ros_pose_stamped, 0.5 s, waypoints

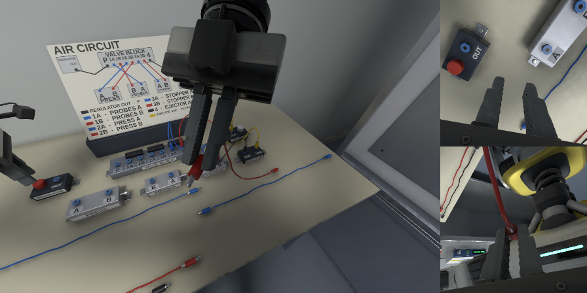R 237 21 345, -65 25 -72, -36 -93 0, 12. L 344 460 154, 0 1 -100, -73 -68 0, 24. Base. Head 0 45. Camera 121 0 476, 71 0 -71, 0 -100 0
right_pose: {position: {x: 0.2371, y: 0.0207, z: 0.3452}, orientation: {x: -0.911, y: 0.170, z: 0.369, w: 0.067}}
right_gripper: {position: 0.0116}
left_pose: {position: {x: 0.3436, y: 0.4596, z: 0.1540}, orientation: {x: -0.917, y: 0.399, z: 0.002, w: 0.003}}
left_gripper: {position: 0.0237}
base: {forward: 0.0000, left: 0.0000, turn_left: 0.000}
head: {pan: 0.001, tilt: 0.786}

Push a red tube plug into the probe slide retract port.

right_pose: {position: {x: 0.1977, y: 0.1188, z: 0.1917}, orientation: {x: -0.891, y: 0.250, z: 0.366, w: 0.102}}
right_gripper: {position: 0.0000}
left_pose: {position: {x: 0.3436, y: 0.4602, z: 0.1536}, orientation: {x: -0.917, y: 0.398, z: 0.001, w: 0.003}}
